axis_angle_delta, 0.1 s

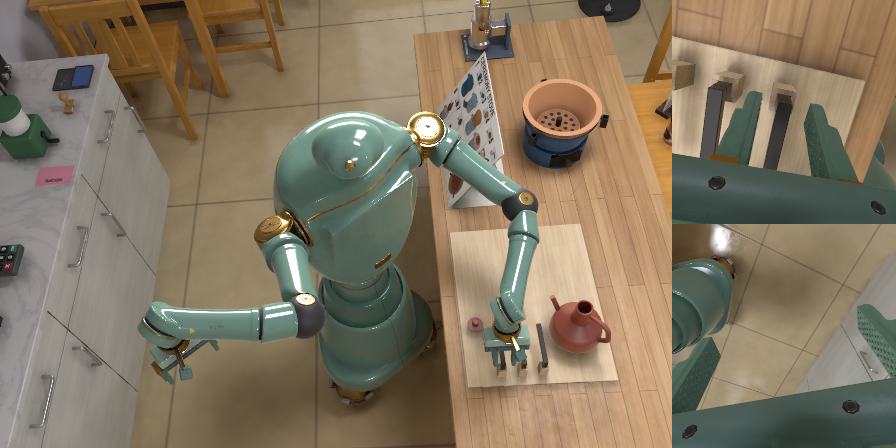R 196 -580 432, 0 0 -100, 0 -100 0, 110. L 575 55 100, 21 -15 -97, -61 -79 -1, 35. Base. Camera 935 -538 1821, -49 26 -84, 62 78 -12

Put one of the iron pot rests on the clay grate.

right position: 0.0 0.0 0.0
left position: 0.1 -0.1 -1.8; rotation: -0.19 -0.98 -0.04 0.5
base: 0.0 0.0 0.0
